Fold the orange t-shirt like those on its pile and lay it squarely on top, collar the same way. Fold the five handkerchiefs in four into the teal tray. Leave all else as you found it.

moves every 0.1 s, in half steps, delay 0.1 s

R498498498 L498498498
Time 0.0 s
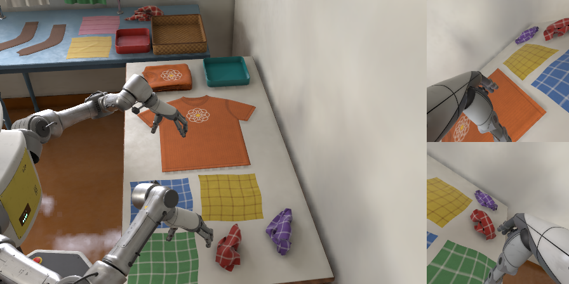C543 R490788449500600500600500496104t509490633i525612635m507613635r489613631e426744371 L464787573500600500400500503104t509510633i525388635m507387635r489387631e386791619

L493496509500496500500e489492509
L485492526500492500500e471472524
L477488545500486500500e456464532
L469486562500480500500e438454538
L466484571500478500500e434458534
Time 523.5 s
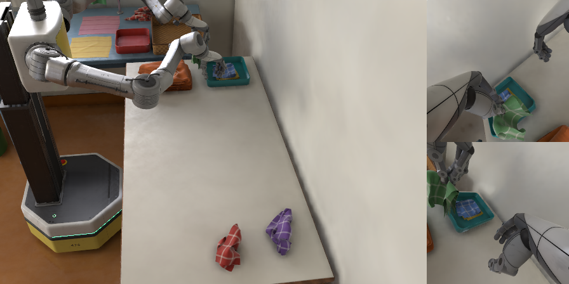C543 R507781667500600500584500554044t514521634i525581635m506580635r489581631e445738573 L495774719506600500400506497000t517458636i523444636m507445636r489448632e400716778

L531526504500500502500t503471488
L531524504500500504500t503471489
L533524504t503471489
L532524502500500502500t503471488
L531524502500500502500t503472488
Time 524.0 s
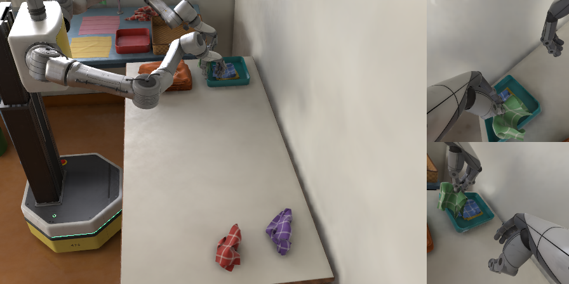C543 R507781667500600500584500554044t514521634i525580635m506580635r489581631e445738573 L504781721502600500400502497000t517458636i523444636m507445636r489448632e405720773

L531524504500500502500t503472488
L531526502t503472488e523516471
L531526502t503472488e523518471
L531526502t503472489e524520469
L528526501t503471489
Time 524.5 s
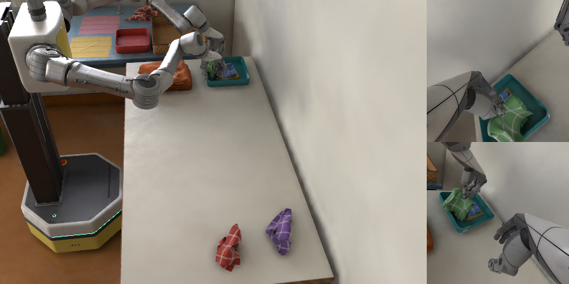C543 R507781667500600500584500554044t514521634i525580635m506580635r489581631e445738573 L513789722500600500400500497000t517458636i523444636m507445635r489448632e411724767

L528526501t503471489
L530528500t504471488
L532526502t503472488
L531526502t503472488
L530526500t503472488
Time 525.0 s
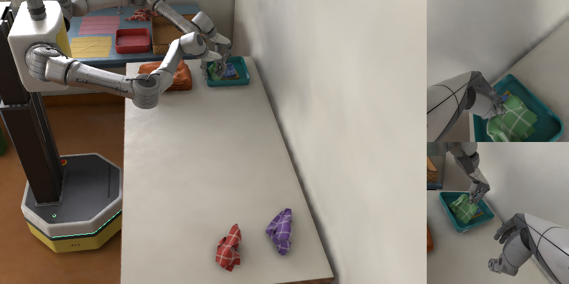C543 R507781667500600500584500554044t514521634i525581635m506580635r489581631e445737573 L522797722499600500400499497000t517458636i523444636m507445636r489448632e416730758

L530524500500500500500t503472488
L531526502500500504500t503471489
L531526502500500504500t503471489
L528526501500500504500t503471489
L522522501t503472488
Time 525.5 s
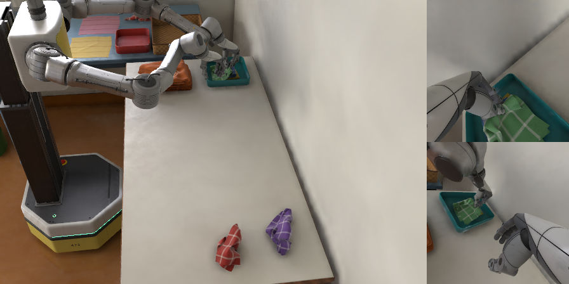C543 R507781667500600500584500554044t514521634i525581635m506580635r489581631e445737573 L531805723496600499400496498000t517458636i523444636m507445636r489448632e422736745

L516514500t503472488
L506506499502500500500t503472488
Lt503472488
Lt503472488
Lt503472489
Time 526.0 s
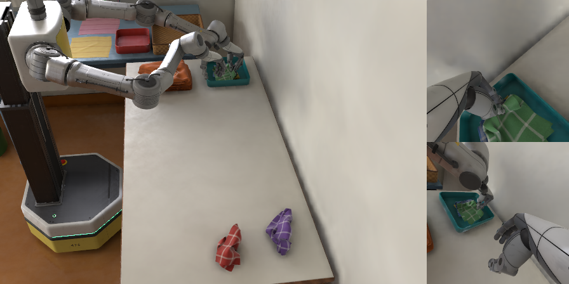C543 R507781667500600500584500554044t514521634i525581635m506580635r489581631e445737573 L536810724495600500400495498000t517458636i523444636m507445635r489448632e426739734

Lt503471489
Lt503471489
L492496499t503471488
L490496499t503472488
Lt503472488
Lt503472488
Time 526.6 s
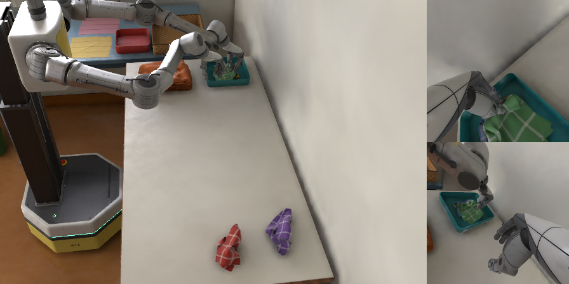C543 R507781667500600500584500554044t514521634i525581635m506580635r489581631e445737573 L536809724495600500400495498000t517458636i523444636m507445636r489448632e426739735

L494496499t503472488
Lt503472489
Lt503474490i498516494m499506497r500499500
L496496500500498498500t501487494i501504498m500498498r500492501
L498496500t499505498i501490500m500487500r500480502
L498496500500500496500t498515499i500484500m500485500r500480500
L500496500t497518500i499478500m500484501r500485499
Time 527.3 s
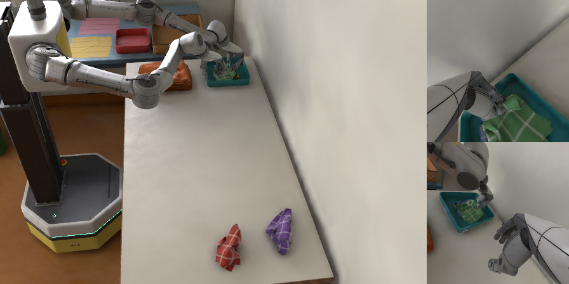C543 R507781667500600500584500554044t514521634i525581635m506580635r489581631e445737573 L536809724496600500400496497003t517458634i525440636m506438635r489435633e426739735

L500496502500500496500t498512500i500488499m500491500r500494498
L498496500i500497499m500496500
L498498500501500496500
L498496500
L498496500500500496500
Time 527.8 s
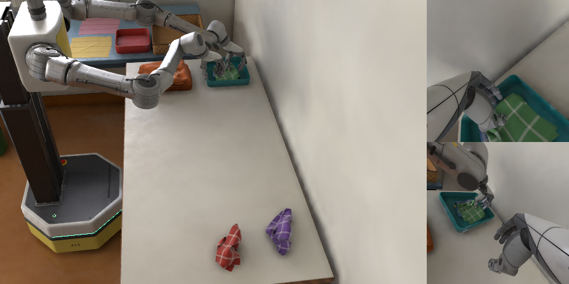C543 R507781667500600500584500554044t514521634i525580635m506580635r489581631e445737573 L538809725499600500400499497031t515473634i525426635m506426635r489426631e426740735

L498496500500500496500
L498498500
L500498500500500496500
L500496500
L496496500500498496500
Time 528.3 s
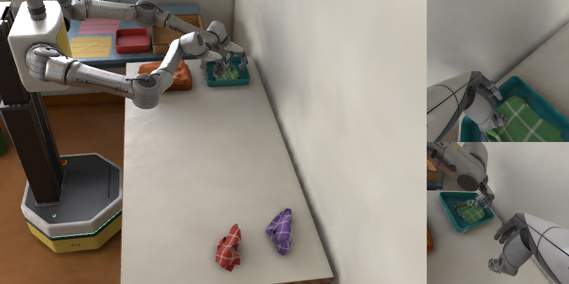C543 R507781667500600500584500554044t514521634i525581635m506580635r489581631e445737573 L539809725502600500400502497031t515473634i525426635m506426635r489426631e426741734

L494496499
hold
hold
L494482499t500502500i500498500m500498500r500498500
L496466499502502500500t499505500i500494500m500494500r500494500
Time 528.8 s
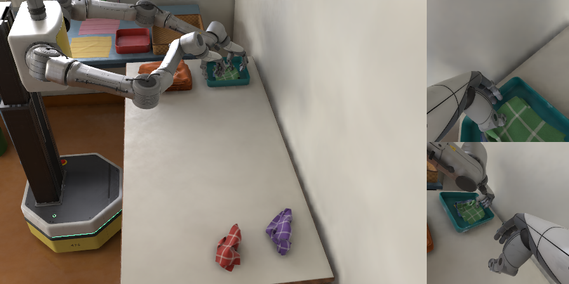C543 R507781667500600500584500554044t514521634i525581635m506580635r489581631e445737573 L540809725504600499400503496031t515473634i525426635m506426635r489426631e426741735

L496454500t499505500i500494500r500494500
L492450503
L486452504500500502500e502468514
L480458504
L468462506500500502500
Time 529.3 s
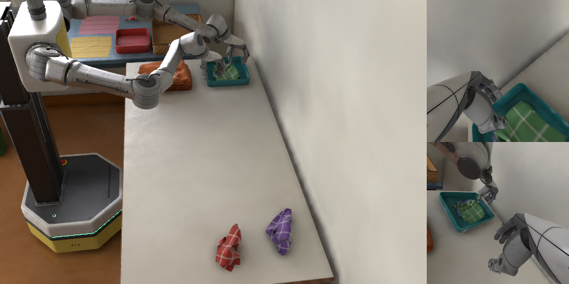C543 R507781667500600500584500554044t514521634i525581635m506580635r489581631e445738573 L539799726503600501400503497042t514478634i525420635m506420635r489419631e425734740

L455466510500500504500
L443472513499500504500
L437476514
L441484513
L453492510499500504500
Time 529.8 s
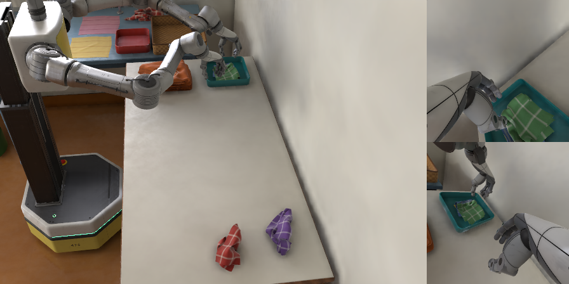C543 R507781667500600500584500554044t514521634i525581635m506580635r489581631e445738573 L528790729502600501400502497042t514478634i525420635m506420635r489419631e417726757

L472498503
hold
hold
hold
hold
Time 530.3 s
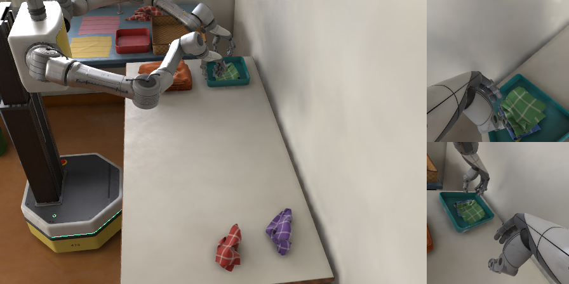C543 R507781667500600500584500554044t514521634i525581635m506580635r489581631e445738573 L522790730500600500400500497042t514478634i525420635m506420635r489419631e414725763

hold
hold
L500498500
hold
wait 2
R500500480500502500500t500503500i500498500m500497500r500497500 L493492477500504500500t501496500i500503500m500503500r500503500
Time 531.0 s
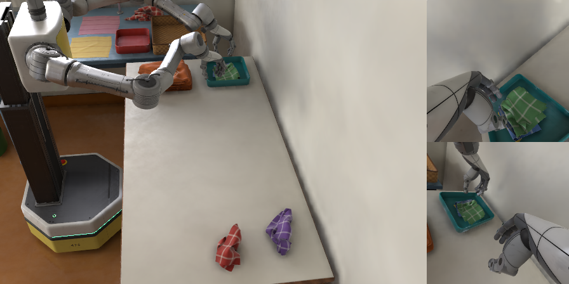C543 R507781667500600500584500554044t514521634i525581635m506580635r489581631e445738573 L522790730500600500400500497042t514478634i525420635m506420635r489419631e414725763

R501502460500504500500t501505500i500496500m500495500r500495500 L488488453500508500500t501495500i500504500m500505500r500505500e512494484
R504504437500504500500 L483486428502510500500i500504500e514494480
R505506423500506500500t501503500i500496500m500496500r500496500 L479484412500512500500t500500501i499500500m501500500r500504500e517494476
R506510417500506500500t500499500i500501500m501500500 L479488408500514500500t500494499i500503499m500501499e517498474
R506506421500506500500t500505500i500498500m500499500 L483486409500514498500t500501500i500501500m500501500r500501500e520500469
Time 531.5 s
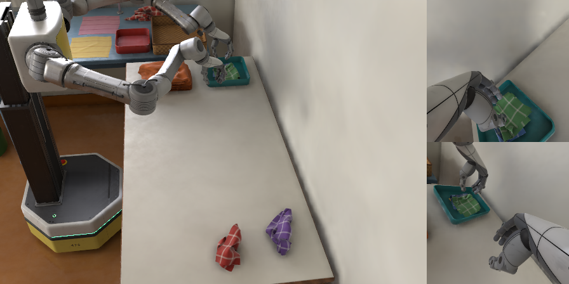C543 R508782655500600500586500551034t514525634i525576635m506575635r489576631e442738563 L519787716500600500400500504034t515474634i525424635m506424635r489425631e415723760

R504510421500506500500t500499500i500500501m500499500 L481496410500512500500t500497499m500501500e520506465
R506506421500506500500m500499500 L485494407500512500500t500491498i500504500m500503500e527502456
R506510421500508500500t500507498i500496499m500497499 L485500407500510500500t500500501i500501500m500501500e523508455
R506506421500508500500t500500501i500498499m500499500 L485500407498508500500t500496500i500503500m500502500e526506450
R504508421500506500500t500502500i500497499 L485504409498508500500t499505501i500499500m500500501
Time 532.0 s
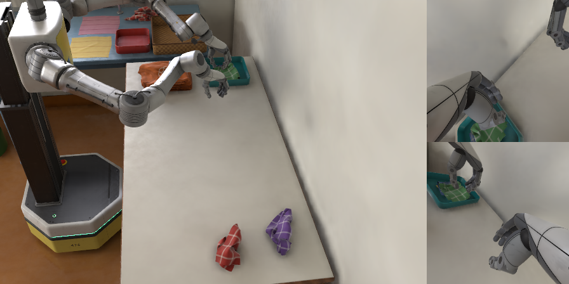C543 R510785633500600500589500546032t515527633i525575636m507574635r489574631e436739548 L515786691501600501401500516024t516467633i525427635m507426635r489426631e421723752

R506508421500506500500t500508498i500494499m500498499 L487504409500508500500
R507508423500506500500t500501500i500501500m500501500 L487508409500508500500
R505508425498506502500t500498501i500502501 L487510411500508500500
R504504437498506500500 L489510427500506500500
R502504453500506500500 L494508448500504500500e513508456
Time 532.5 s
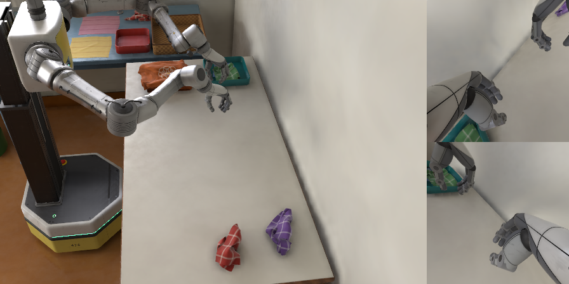C543 R513787611500600500591500541026t515531634i525573635m506573635r489574631e428738535 L512788665500600501403500523029t515472634i525426635m507426636r489426631e427726737

R499500478 L495504474e509502473
L495500495498502498500
R499496504
L498498502
L498496500500500500500
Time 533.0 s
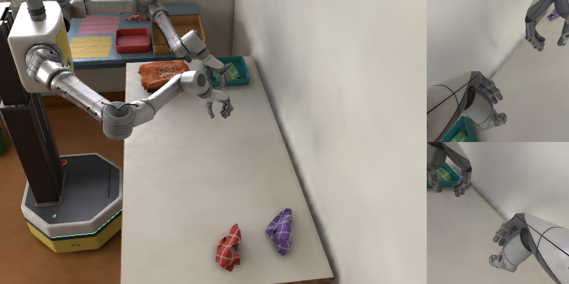C543 R513788604500600500592500538029t515528634i525574636m506574635r489574631e426738532 L511790658500600500403500526029t515472634i525426635m507426636r489426631e428727733

hold
hold
L497498504
R497496504
L499498504
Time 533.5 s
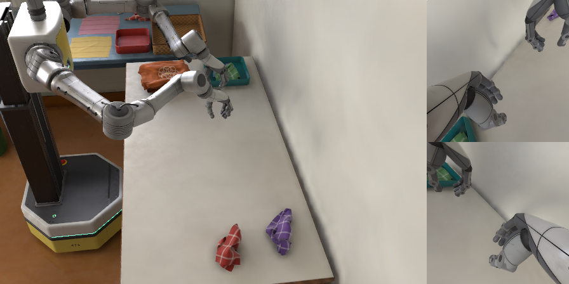C543 R513788604500600500592500538029t515528634i525574636m506574635r489574631e426738532 L511789658500600500403500526029t515472634i525426635m507426636r489426631e428726733

R498498502 L498498502
hold
hold
B500499500
B499494500
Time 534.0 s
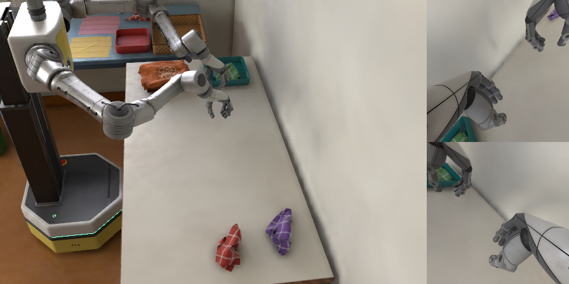C543 R513788605500600500592500538029t515528634i525574636m506574635r489574631e426738532 L511789658500600500403500526029t515472634i525426635m507426636r489426631e428727733

B499488500
B498482500
B497476500
B497470500
B497464500
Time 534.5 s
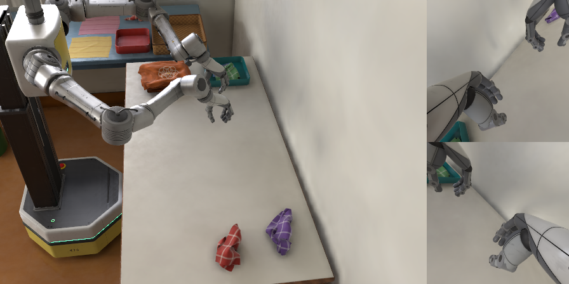C543 R514788596500600500592500538029t515528634i525574636m506574635r489574631e426738524 L512789649500600500403500526029t515472634i525426635m507426636r489426631e428727725

B496459500
B495454500
B494450500
B494445500
B494442500
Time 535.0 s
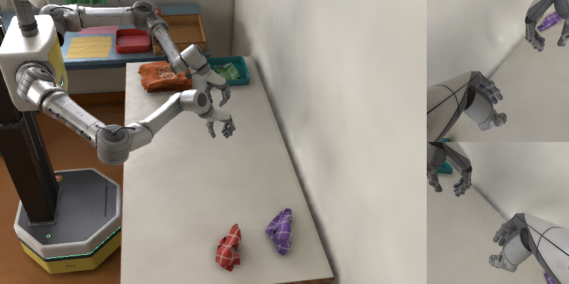C543 R514788571500600500592500538029t515528634i525574636m506574635r489574631e427738501 L512789624500600500403500526029t515472634i525426635m507426636r489426631e429727702

B494438500
B493435500
B493433500
B493432500
B492431500
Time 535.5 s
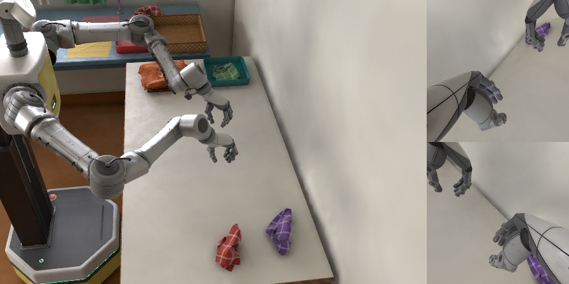C543 R516788535500600500592500538029t515528634i525574636m506574635r489574631e428738466 L514789589500600500403500526029t515472634i525426635m507426636r489426631e430727667

B492430500
B493430500
B493431500
R498498502 B493432500
B493433500
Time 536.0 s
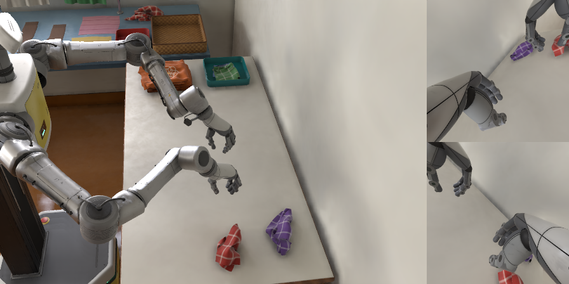C543 R517788497500600500592500538029t515528634i525574636m506574635r489574631e430738428 L515790551500600500403500526029t515472634i525426635m507426636r489426631e432727629

B493436500
B493439500
B494442500
B494446500
B495450500
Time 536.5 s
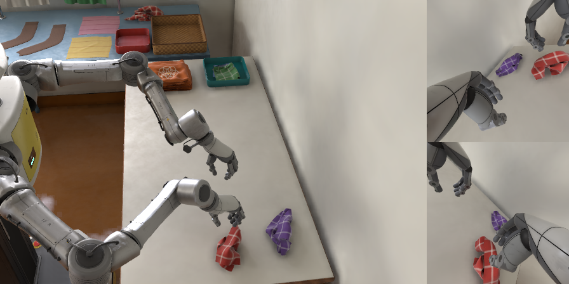C543 R518788463500600500592500538029t515528634i525574636m506574635r489574631e431738393 L516789517500600500403500525029t515472634i525426635m507426636r489426631e433727594

B495454500
B496460500
B496465500
B497471500
B498476501
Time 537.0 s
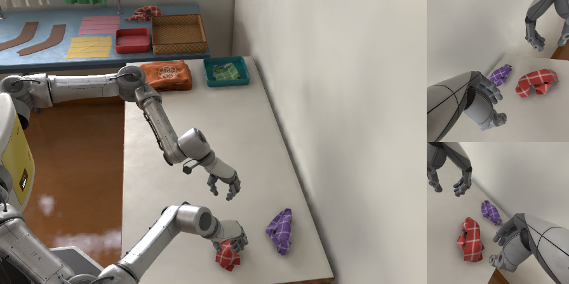C543 R519788439500600500592500538029t515528634i525574636m506574635r489574631e432738366 L517789492500600500403500525029t515472634i525426635m507426636r489426631e434727567

B498482500
B499489500
B499495500
hold
hold
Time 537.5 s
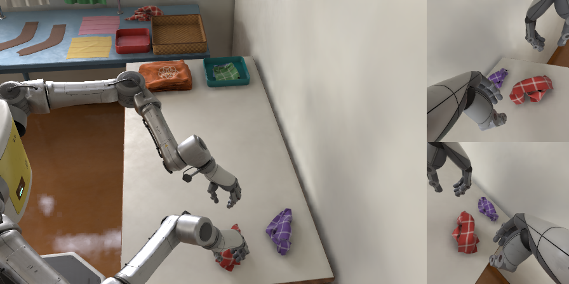C543 R519788433500600500592500538029t515528634i525574636m506574635r489574631e432738361 L517790487500600500403500525029t515472634i525426635m507426636r489426631e434727561

hold
hold
hold
hold
hold
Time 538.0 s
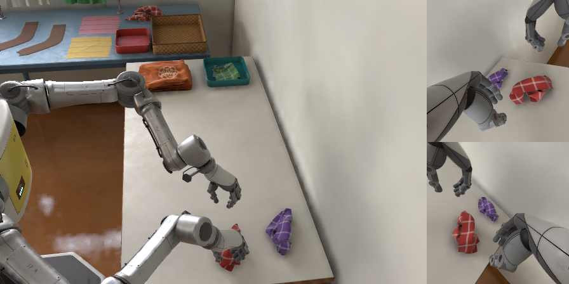C543 R519788433500600500592500538029t515528634i525574636m506574635r489574631e432738361 L517790487500600500403500525029t515472634i525426635m507426636r489426631e434727561

B502500500
B510500499
B521500498
B530500498
B533500498
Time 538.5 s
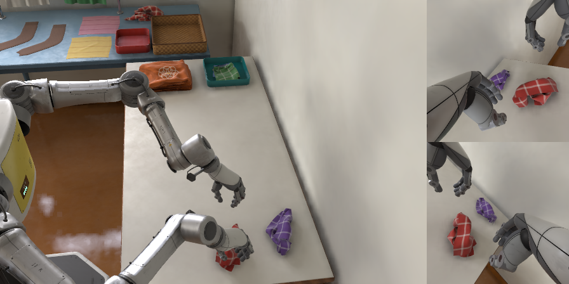C543 R525788433500600500593500538029t515528634i525574636m506574635r489574631e436738361 L523789487501600500403500526029t515472634i525426635m507426636r489426631e439727561

B529500498
B519500498
hold
hold
hold
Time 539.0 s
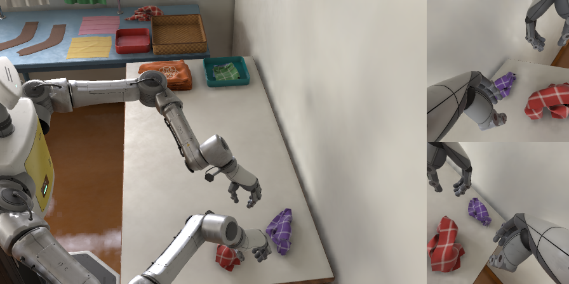C543 R535788434500600500593500537029t515528634i525574636m506574635r489574631e447737361 L533789488500600500404500526029t515472634i525426635m507426636r489426631e451726563

hold
hold
hold
hold
hold
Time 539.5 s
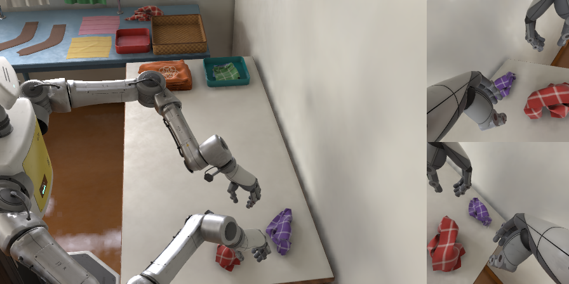C543 R536788434499600500593500537029t515528634i525574636m506574635r489574631e448738362 L534790488500600500404500526029t515472634i525426635m507426636r489426631e451727562

hold
hold
L499502504494500501500
R497498504 L497502506490502503500
R495498507 L497504510485504506500
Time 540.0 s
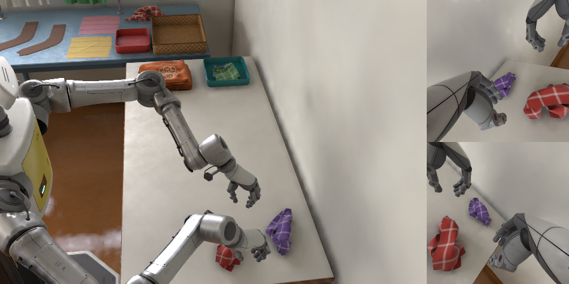C543 R535788434500600500593500537029t515528634i525574636m506574635r489574631e448738362 L534790488500600498404500526029t515472634i525426635m507426636r489426631e451727563

R495498507500502500500 L497508510481504506500
R495498507 L497514510479504507500
R495500507 L497514510479504507500
R495500507 L497516510479504507500
L497514506479504507500
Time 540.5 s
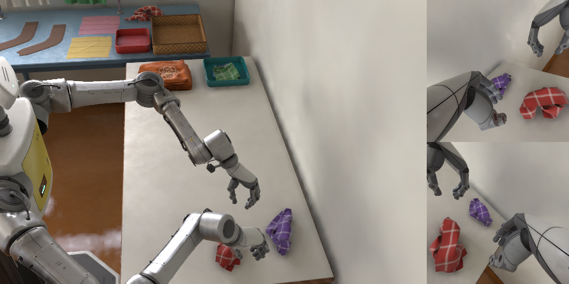C543 R535789435500600500593500537029t515528634i525574636m506574635r489574631e448738362 L533793489493598480405499531029t515472634i525426635m507426636r489426631e449732569

R497498506500502498500 L495516507479504507500
R495498507 L497516506481504506500
R495500507 L495518507481504506500
R497500506 L495516505479504507500
R497500506500502500500 L495520507479504507500
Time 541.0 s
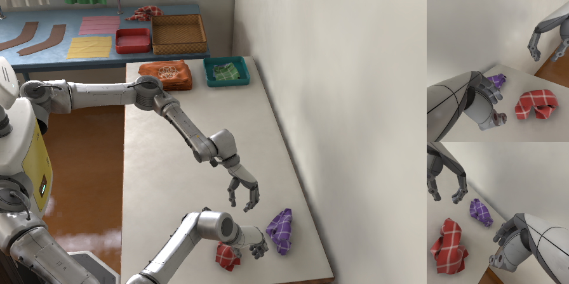C543 R534789437500600500593500536029t515528634i525574636m506574635r489574631e448739363 L533799490484590460406499535029t515472634i525426635m507426636r489426631e446740573

R495498507 L497520504479504507500
R495498507 L494522503479502507500
R495498507 L494524499479502507500
R495498507500502500500 L493526495481502508500
R495500507 L493526493481502508500
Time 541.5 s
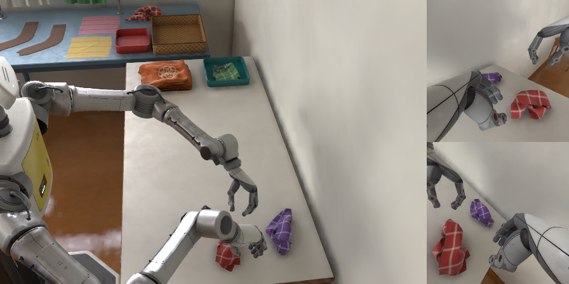C543 R533789438500600500594500535029t515528634i525574636m506574635r489574631e448740363 L532804489478581445407500538029t515472634i525426635m507426636r489426631e444748572

R497500506 L493528491479502509500
R497500506 L493528491481502508500
R497498506 L493524491485502506500
R495498505498502500500 L493518493489502505500
L494508497492500503500
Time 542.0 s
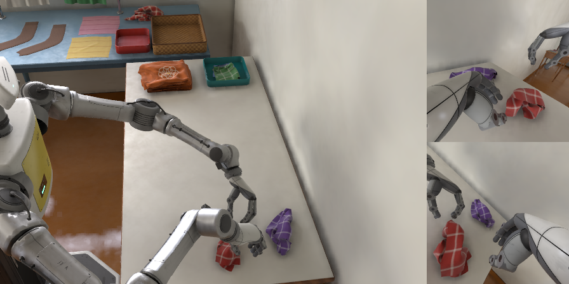C543 R533790439500600500594500534029t515528634i525574636m506574635r489574631e449740364 L530812486471568433408500540029t515472634i525426635m507426636r489426631e443758566

R496498502500500500500
hold
R498496500
hold
L494498497
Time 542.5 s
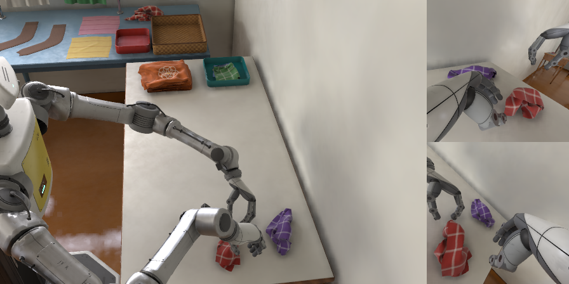C543 R533790439500600500594500534029t515528634i525574636m506574635r489574631e449740364 L530812486471567432408500539029t515472634i525426635m507426636r489426631e442760564

L491498491
L488500483e505496491
L487500479
L485500478
L485500480500502500500
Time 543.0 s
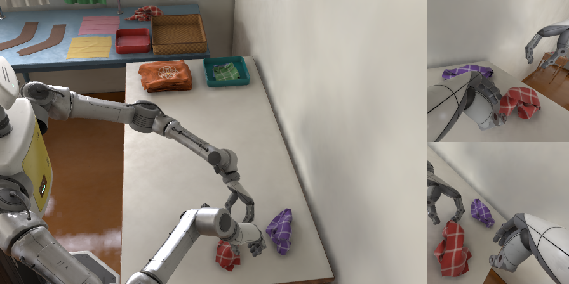C543 R533790439500600500594500533029t515528634i525574636m506574635r489574631e449740364 L528813481471567432408500539029t515472634i525426635m507426636r489426631e443760564

L488500483
L490498487
L493498495
L496498500
hold
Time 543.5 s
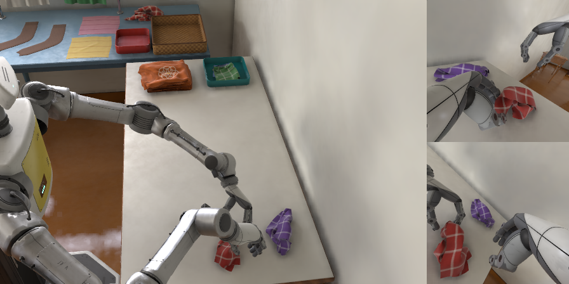C543 R533790439500600500594500534029t515528634i525574636m506574635r489574631e449740364 L526813478470567432409500540029t515472634i525426635m507426636r489426631e443760564

hold
Lt500499500m500503499r500501500
Lt501496500i500503500m500506499r500504500
hold
Lt501496500i500504500m500505500r500504500
Lt500497500i500504500m500504500r500504500
Lt500497500m500504500r500504500
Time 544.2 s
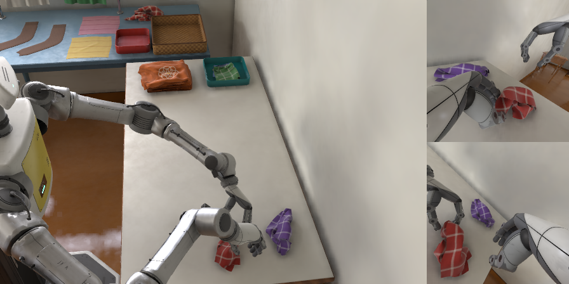C543 R533790439500600500594500534029t515528634i525574636m506574635r489574631e449740364 L526813478470567432408500540021t516468634i525429635m507432635r489430631e443760564

Lt500497500i500504500m500505500r500504500
Lt500497500i500504500m500504500r500504500
Lt500497500m500504500r500504500
Lt500497500i500504500m500505500r500504500
Lt500497500i500504500r500505500
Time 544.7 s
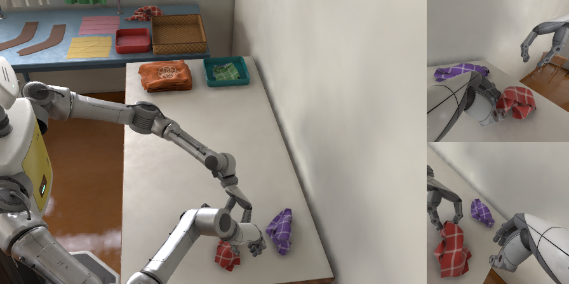C543 R533790439500600500594500533029t515528634i525574636m506574635r489574631e449740364 L526813478470567432408500540010t516464634i525435635m507439635r489436631e443760564

Lt501497500i500504500m500505500r500505500
Lt501497500i500504500m500505500r500505500
Lt501497500i500504500m500505500r500505500
Lt500497500i500504500m500504500r500505500
Lt501496500i500505500m500503500r500505500
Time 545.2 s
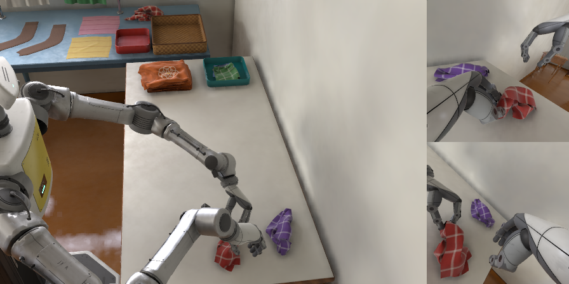C543 R533790439500600500594500534029t515528634i525574636m506574635r489574631e449740364 L526813478470567432408500540000t517459634i525442635m507447636r489444631e443760564

Li500505500r500504500
Lt501495500i500505499
Lt501494500i500504499
Lt501496500i499502500
Lt501489496i498506498m499505497
